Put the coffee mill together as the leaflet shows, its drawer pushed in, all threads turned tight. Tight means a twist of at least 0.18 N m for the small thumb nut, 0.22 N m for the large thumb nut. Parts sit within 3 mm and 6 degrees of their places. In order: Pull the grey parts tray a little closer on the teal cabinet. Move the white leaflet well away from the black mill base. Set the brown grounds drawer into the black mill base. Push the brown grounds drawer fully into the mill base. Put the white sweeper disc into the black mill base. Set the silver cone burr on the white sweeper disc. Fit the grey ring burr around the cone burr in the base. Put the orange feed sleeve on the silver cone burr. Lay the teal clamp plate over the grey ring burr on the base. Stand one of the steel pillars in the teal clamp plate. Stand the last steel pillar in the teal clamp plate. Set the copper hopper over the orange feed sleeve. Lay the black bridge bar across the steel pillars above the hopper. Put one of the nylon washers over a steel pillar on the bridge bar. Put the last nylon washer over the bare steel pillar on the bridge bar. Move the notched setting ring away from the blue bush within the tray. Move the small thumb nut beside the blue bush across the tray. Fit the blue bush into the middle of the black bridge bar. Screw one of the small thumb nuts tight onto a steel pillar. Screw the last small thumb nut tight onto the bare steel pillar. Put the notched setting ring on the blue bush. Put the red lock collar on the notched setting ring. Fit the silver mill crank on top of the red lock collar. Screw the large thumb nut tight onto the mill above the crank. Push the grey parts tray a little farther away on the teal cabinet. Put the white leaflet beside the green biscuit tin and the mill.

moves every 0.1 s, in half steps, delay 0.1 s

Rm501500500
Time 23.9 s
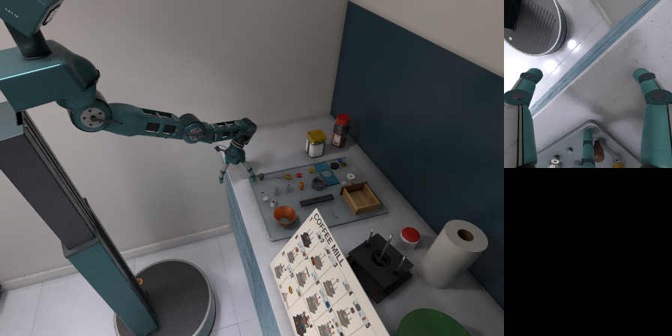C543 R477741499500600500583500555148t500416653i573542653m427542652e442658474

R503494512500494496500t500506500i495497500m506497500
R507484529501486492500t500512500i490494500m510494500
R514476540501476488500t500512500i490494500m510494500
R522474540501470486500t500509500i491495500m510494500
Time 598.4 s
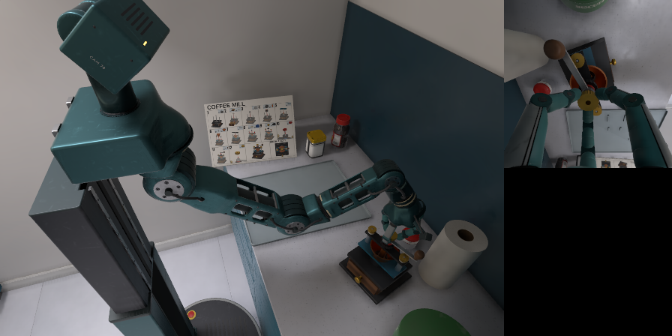C543 R601691377500600500404500528027t500479652i519511652m480511652e525661375

R500502498500538500500
R500502498500578500500
R500502500498592500500
R502502500498592500500
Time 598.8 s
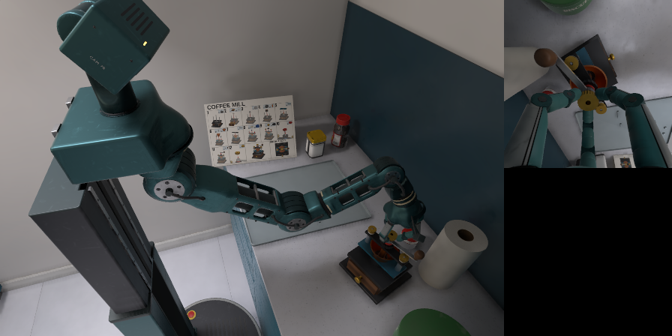C543 R601691377500600501416500554027t500479652i519511652m480512652e526659377

R502502500500592500500
R502500498500586500500
R502500498500554500500
hold
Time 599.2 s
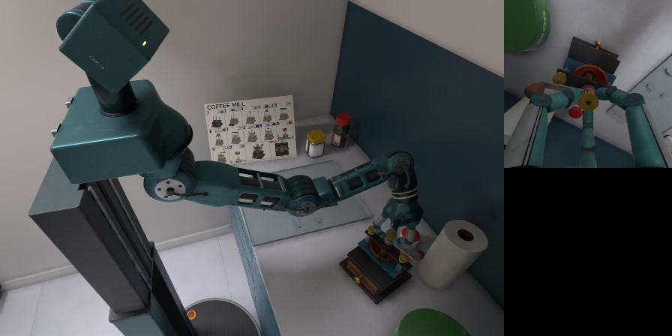C543 R601691377500600500468500595027t500479652i519511652m480511652e532648381

R502500498500502500500
hold
Rt500511495i485492493m515491492
Rt500504499i495497498m505497498
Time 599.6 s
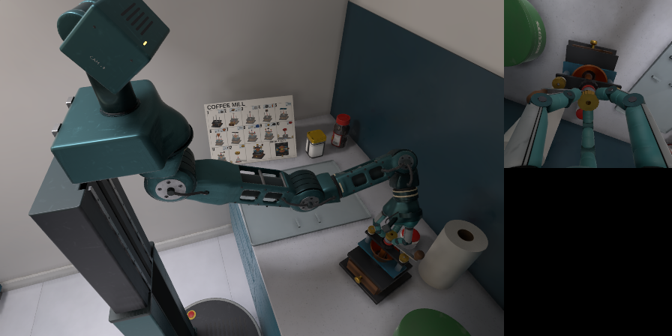C543 R601691377500600500477500597028t500479652i519511652m480512652e533646382

Rt500499500i501500500m499500500
R502502498t500499500
R502502500500490502500t500498500i501501500m499501500
R502502500500454502500t500498500i501501500m498501500
R502502500502416500500t500496500i503502500m497502500
R500500500502400500500i502501499
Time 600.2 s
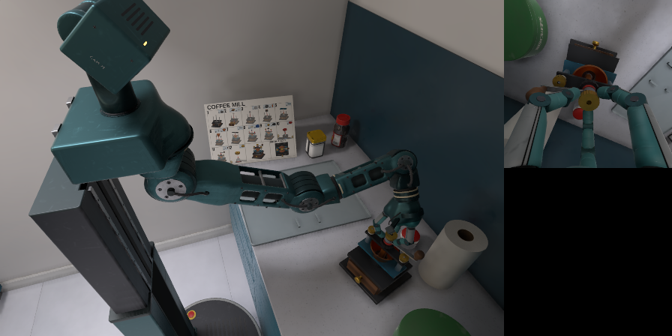C543 R602691377499600500463500593033t500477652i522513653m478513652e532648381

R496498504500406498500t500497500m499501500
R487500527500442498500t500498500i501501500
R480504545500478498500t500498500
R487504531
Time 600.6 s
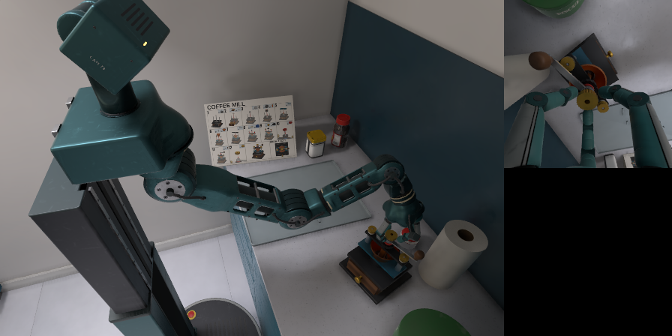C543 R601691379500600500415500553039t500472653i524514652m476514652e526660378

R494504502
R493502482500502502500t500506498
R487502474t500507498
R481502471t500507498
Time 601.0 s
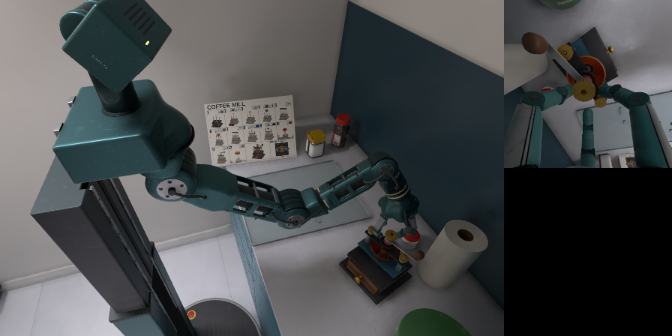C543 R600692382501600500414501551043t500467653i525514652m476514652e525661379

R475502475t500509498
R471500485t500510497
R474500491t500510497
R491500482t500510497
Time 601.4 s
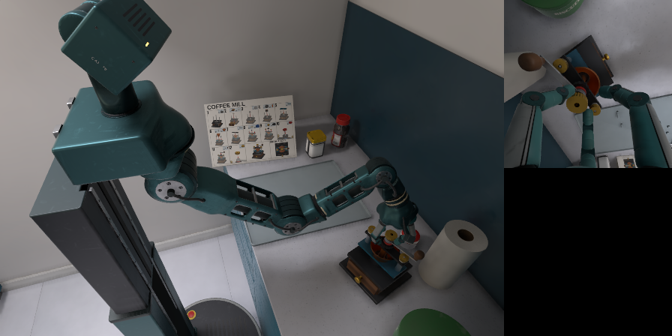C543 R596692376501600500414501551042t500468653i525514652m476514652e522665377

R513500469
R521500479t500503500
R520502497t500496501
R526500505t500494502
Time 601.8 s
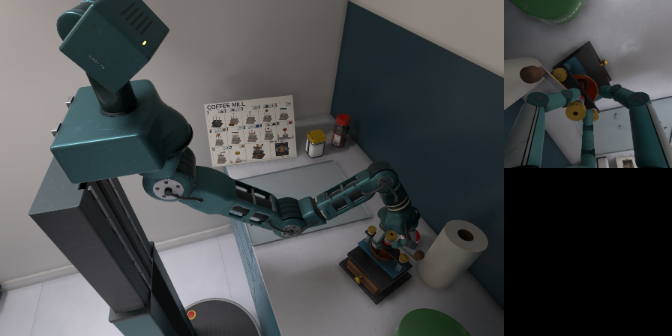C543 R596692373500600500414500551037t500478650i525514652m474515653e523664374

R534500503
R536502497m505497499
R534502489m508496498
R525500483m509495497
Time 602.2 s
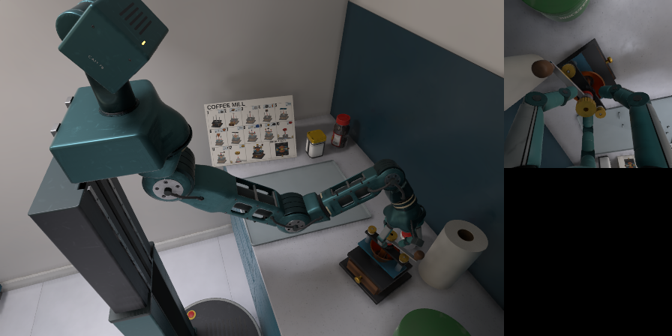C543 R602692374500600500414500551045t500472652i525514652m469518654e526660375

R517498483m511494497
R518498503m511494497
R521498527m511493497
R507500530
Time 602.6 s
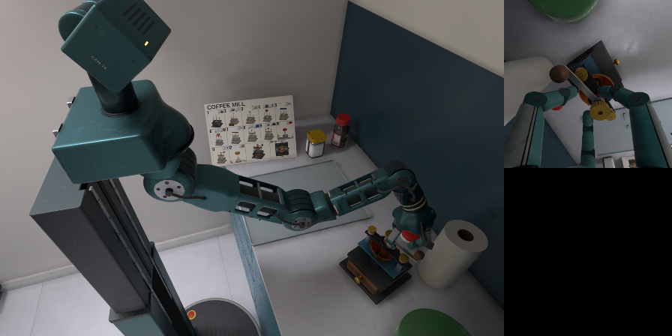C543 R607692373500600500414500551040t500472652i525514652m475515652e529655375

R491500518m498501500
R481502519m495503501
R479502527
R483500535m497502501
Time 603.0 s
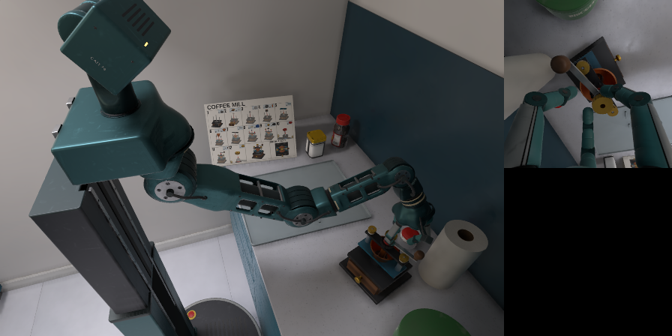C543 R607692376500600499414500552040t500472652i527516653m478513651e529655377

R489502538i495497499
R499502534i492495498
R503502526i490494498
R484500513i489494497
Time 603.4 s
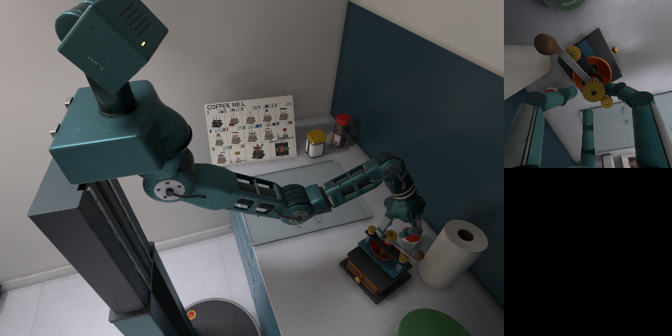C543 R603692383500600500414500551045t500472652i531518654m475514652e528656380

R464500501i489494497
R470500497i496497498
R486500499i502501501
Ri504502501
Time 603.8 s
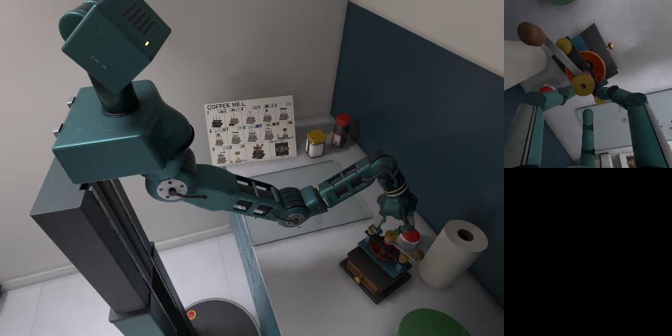C543 R599692385501600500414501551038t500469653i520512651m475514652e524661381

Ri504502501
R496500494t500504499
R497500486t500505498
R499500478
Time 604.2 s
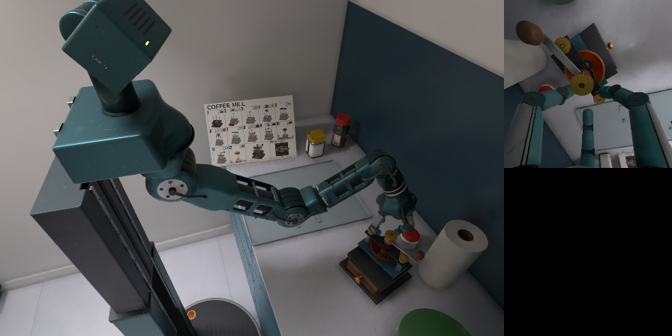C543 R599692385501600500414501551042t500468653i524514652m475514652e524661381

R495500470t500505498
R487500466
R479500469t500507498
R473500477
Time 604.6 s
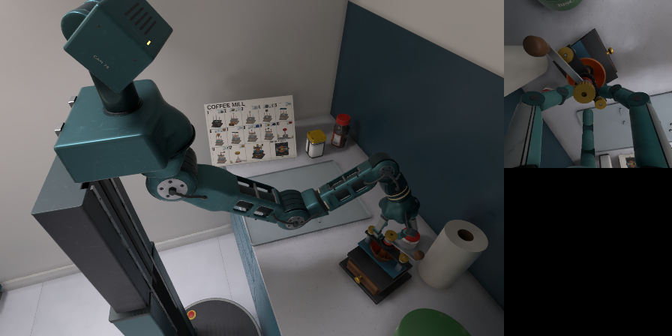C543 R600692381501600500414501551043t500467653i525514652m475514652e524662379

R471500487t500509498
R476500493t500509498
R493500482t500509498
R513502471
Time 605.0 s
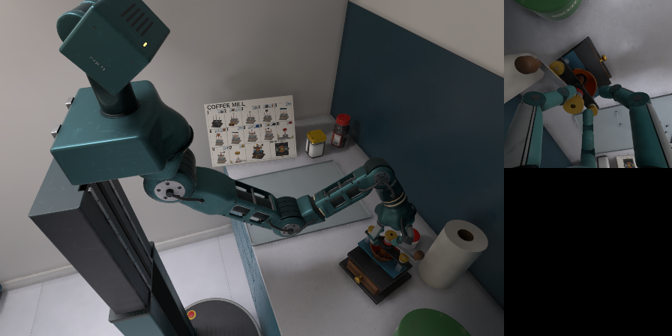C543 R595692376501600500415501552041t500471653i525514652m475514652e522665376

R521500479t500501500
R520500497t500496501
R526500505t500494501
R534500503
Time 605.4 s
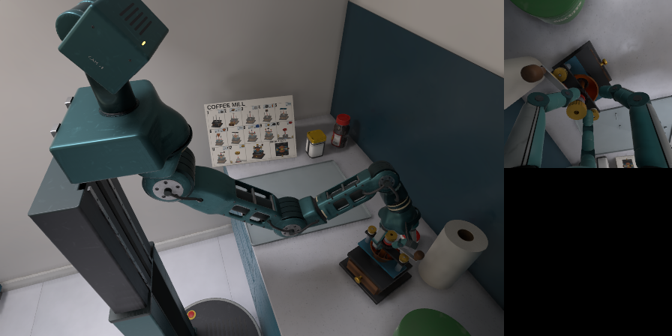C543 R597692373500600500414500551040t500476651i525514652m472516653e524663375

R536502497m506497499
R534502491m508495498
R525500483m510494498
R517498483m511494497
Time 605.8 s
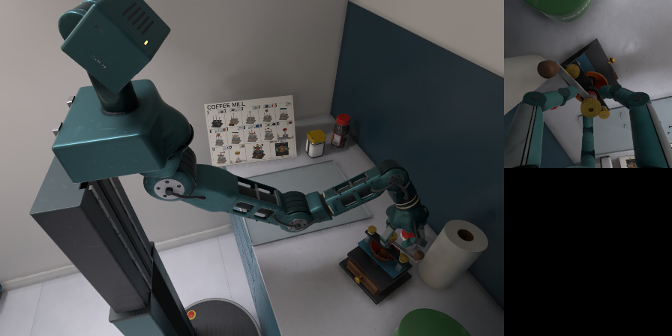C543 R603692374500600500414500551045t500471652i525514652m469518654e527658375

R518498505m511493497
R521498527m511493496
R507500528m507496498
R491500518m498501501
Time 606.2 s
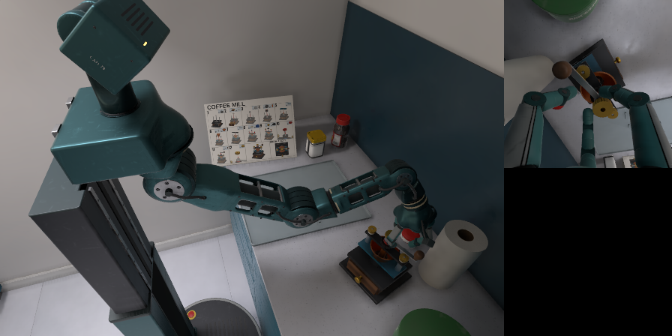C543 R608692375500600500414500552038t500471652i525514652m479512651e530653376

R483500519m495503502
R479502527
R483500535
R489502538i495497499m498501500
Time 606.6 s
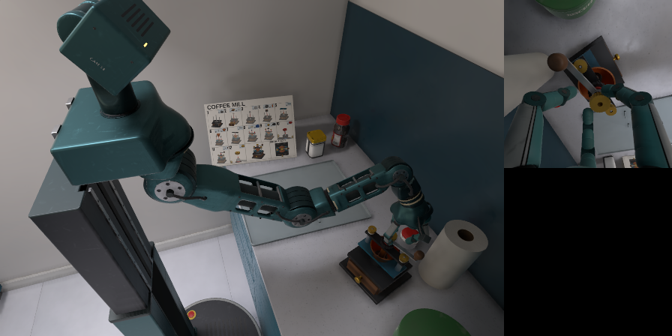C543 R605692377500600500414500552042t500471652i529517653m477513652e529656378

R499502534i492496498
R503502526i490494498
R484500513i489494497
R466500501i489494497
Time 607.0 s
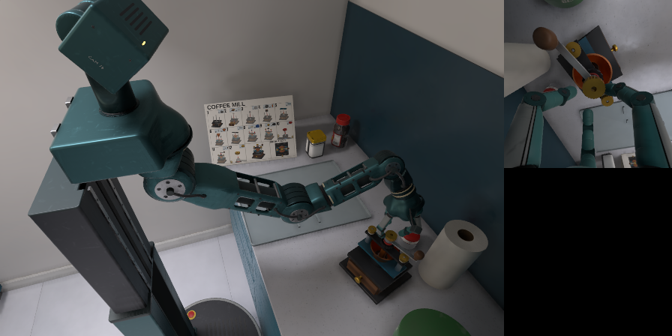C543 R604692384500600500414500552045t500471652i530517654m475514652e528656381

R472500489i495497498
R489498482i502501500
R493500472t500503500i504502501
R489500468
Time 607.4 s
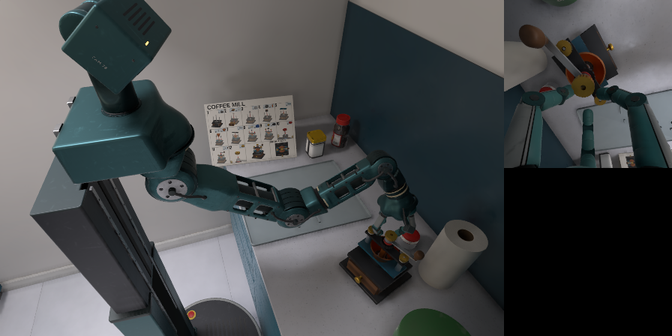C543 R600692384501600500414501551040t500468653i521512651m475514652e525661380

R481502469t500505499
R475502475t500507498
R472500487t500508498i501501501
R476500493t500509498
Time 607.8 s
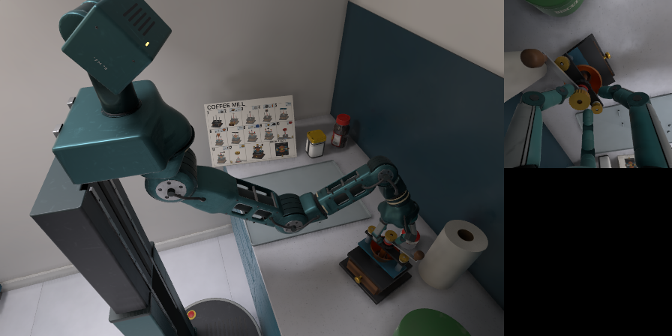C543 R597692377501600500414501552043t500467654i524514652m475514652e523664377

R495500482
R515500469t500507498
R521500477t500501499
R518500497t500497501
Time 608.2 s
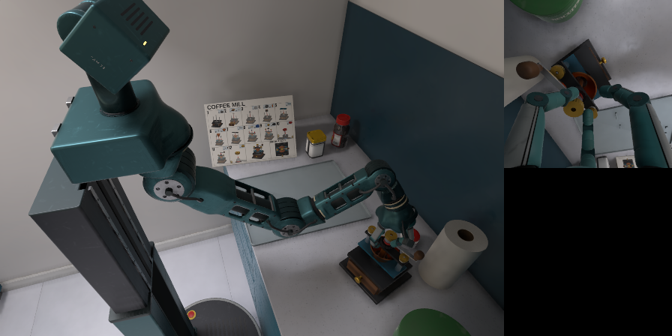C543 R596692373500600500414500552039t500475652i525515653m475515652e523665375

R516500503t500496501m503498500
hold
R510502498t500498500m505497499
Rm507496498
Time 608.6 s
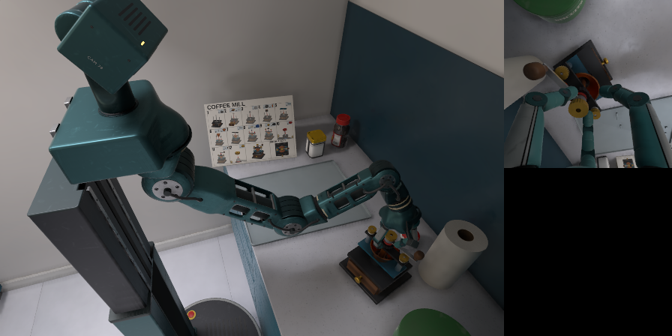C543 R597692374500600500414500551044t500472652i525515653m471517653e524663375

hold
Rm508495498
R508502494m509495498
R516502497m510494497
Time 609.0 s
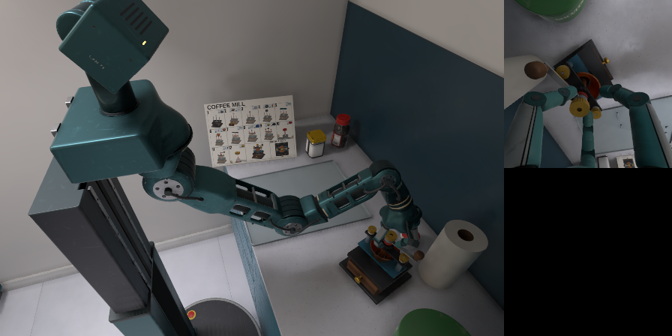C543 R598692374500600500414500551044t500471652i525515653m471517653e524663375

R526502497
R532502493m511493497
R532500487m512493496
R525502479m513492496
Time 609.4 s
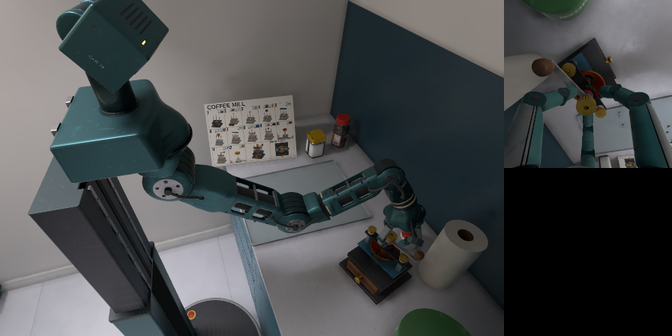C543 R601692375500600500414500551045t500471652i525515653m470517654e526660375

R521500479m514492496
R520500501m514492495
R519498525m513492495
R505498528m506497498
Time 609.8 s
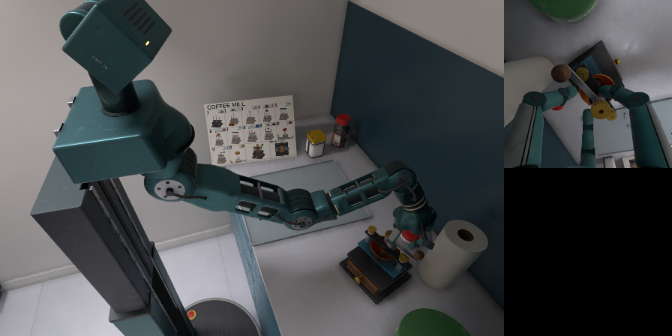C543 R607692373500600500414500552038t500471652i525515653m479512651e530655375

R489500518m495503502
R483502519m491505503
R481502527i499499499m491505503
R483500535i497498499
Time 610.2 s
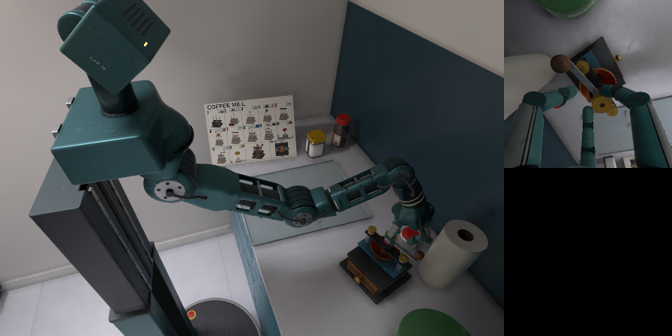C543 R606692376500600499414501552039t500471652i528516653m480511651e529655377

R489500536i494497498
R499500534i492495498
R503502528i490494497
R485500515i489494497
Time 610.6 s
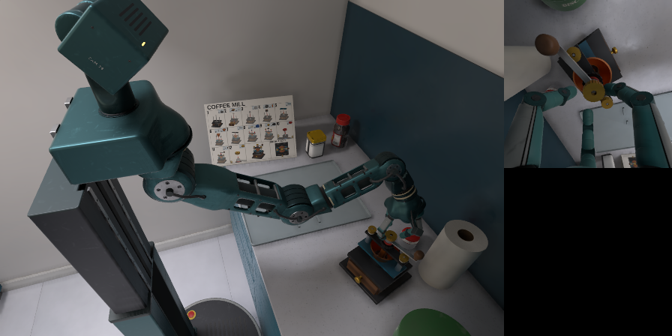C543 R604692383500600500414500552046t500471652i531518654m475514652e528656380

R466500501i489494496
R474500489i495497499
R489500480i502501501
R493502472i504502502
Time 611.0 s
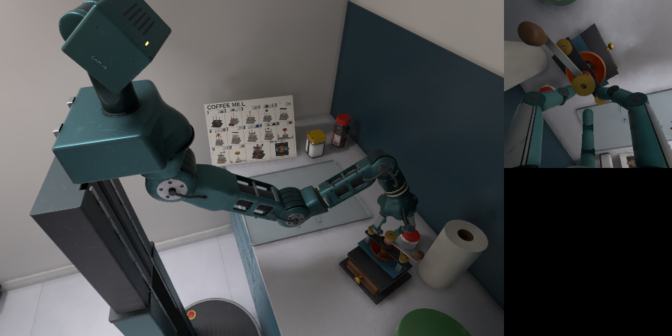C543 R600692384501600500414501551039t500469653i521512651m475514652e525661381

R489502468t500504499
R481500471
R475500477t500507499i501501500
R472500487t500508498
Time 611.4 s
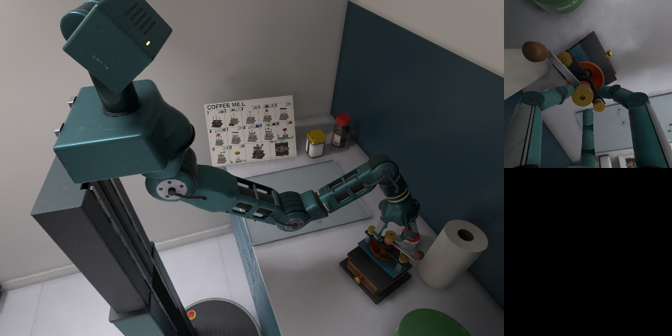C543 R599692379501600500414501551043t500466653i524514652m475514652e524663378

R476500493t500508498
R495500482t500508498
R515500469t500507498
R521500477t500501500
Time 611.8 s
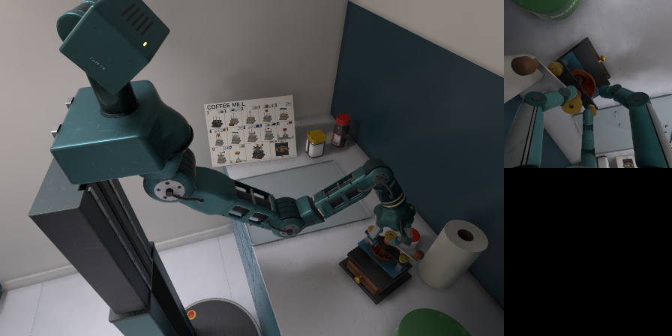C543 R595692375500600500414500552039t500473652i525514652m475514652e522665376

R520502497t500497501
R526500505t500496501
R534500503m504497499
R536502497m507496498
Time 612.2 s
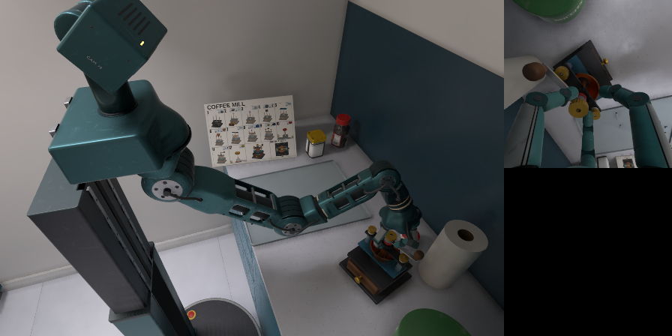C543 R598692374500600500414500551043t500473652i525514652m470517654e524662375

R532502491m509495498
R523500483m511494497
R519498483m512493497
R520498503m512493496
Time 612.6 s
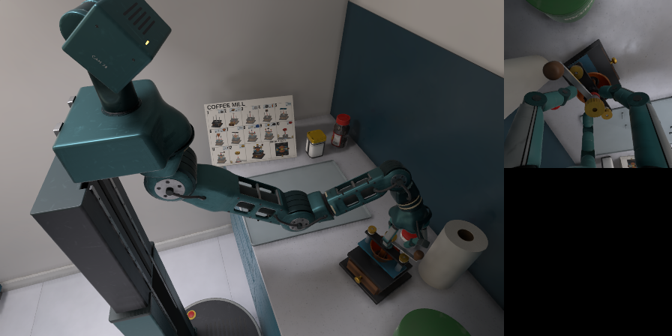C543 R605692373500600500414500551045t500472652i525514652m469518654e528658375

R521498527m512493496
R507500530
R491500518m497502501
Rm494503502
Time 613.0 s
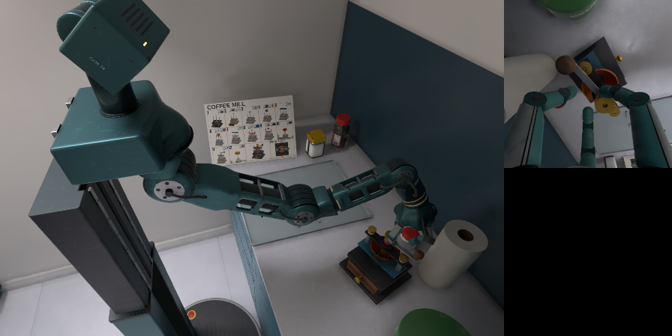C543 R608692376500600500414500552036t500472652i526515653m481511650e530653377

R492500510
R496500510
Ri498499500
Ri497498499
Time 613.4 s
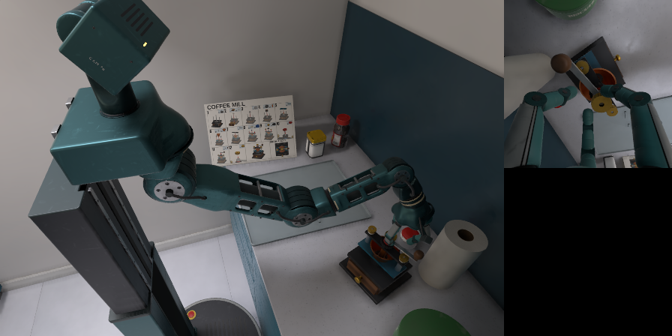C543 R607692376500600500414500552041t500472652i527516653m476514652e529655377

Ri496497499
R498502508i495497499
R493502516
R487502525i494496498
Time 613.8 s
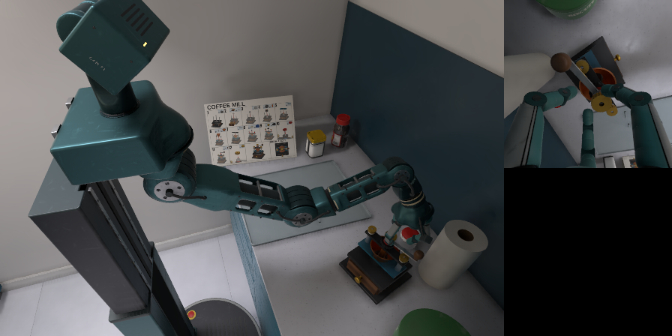C543 R607692376500600499414500551042t500472652i528516653m476514652e529655377

R487500532i493496498
R491502536
R499502536i490494497
R503502530i488493496
